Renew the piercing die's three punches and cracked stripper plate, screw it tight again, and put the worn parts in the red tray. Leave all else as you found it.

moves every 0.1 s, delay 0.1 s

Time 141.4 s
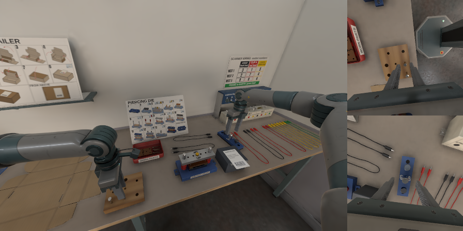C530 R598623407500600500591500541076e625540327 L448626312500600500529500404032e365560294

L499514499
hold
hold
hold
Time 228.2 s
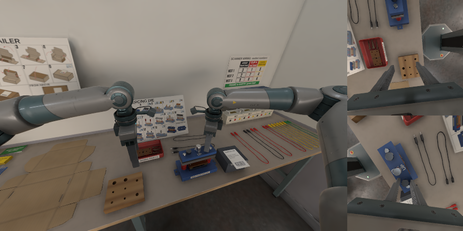C530 R542609357500600500504500600034e621536329 L461596332500600500529500404076e381540304

R500499499500425500500
R500499499500425500500e498505502
R499499499500424500500
R499499499500424500500
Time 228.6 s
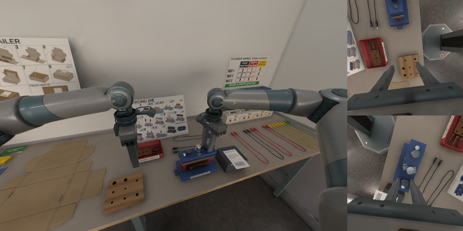C530 R542609357500600500437500578034e622537329 L461596332500600500529500404076e381540305

R499499498500424500500e499505502
R500499499500425500500
R500499499500425499500
R500499499500425499500e497504503
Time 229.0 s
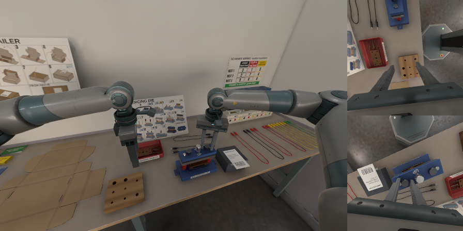C530 R542609357500600500400500495034e622539329 L461596332500600500529500404076e381540305

R499499498500424499500
R499499499500428500500
R499499498500448500500
R500499499500474500466
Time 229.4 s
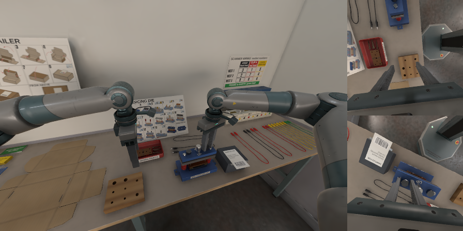C530 R542609357500600500425500434034e622541329 L461596332500600500529500404076e381540305

R499499499500511500500e498497501
R499499499500542500500
R499499499500562500500
R499499499500571500500
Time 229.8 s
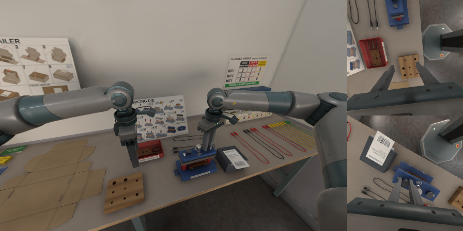C530 R542609357500600500410500457024e622540329 L461596332500600500529500404076e381540305

R499499499500574500500e497495501
R499499499500575500500
R499499499500576500500
R499499499500576500500e499495500
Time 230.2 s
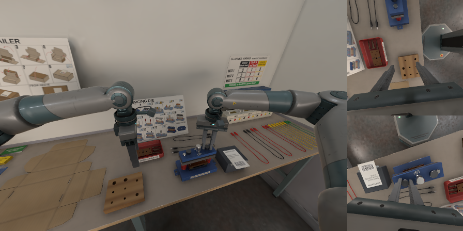C530 R542609357500600500407500537024e622539329 L461596332500600500529500404076e381540305

R499499499500576500500
R499499499500575500500e498492500
R499499499500575500500
R499499498500575500500
